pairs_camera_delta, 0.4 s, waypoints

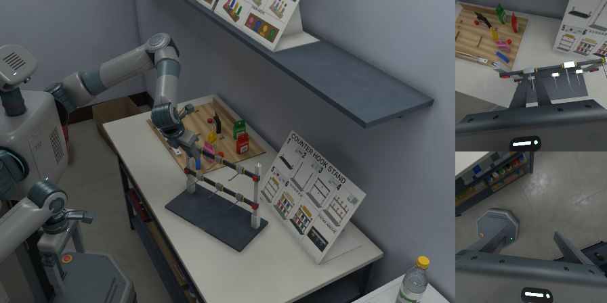R -427 318 1223, 0 80 60, -12 59 -79, 128. L -122 12 1632, 30 48 82, 79 36 -50, 20. Base. Camera 1999, 0 -80 -60

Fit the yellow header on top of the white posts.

R: position x=+0 y=+0 z=+0 rotation rx=-0.1 ry=+0.0 rz=-0.1 | L: position x=-15 y=-27 z=-22 rotation rx=-0.1 ry=-0.2 rz=+0.2 | base forward=+0 left=+0 turn_left=+0.0
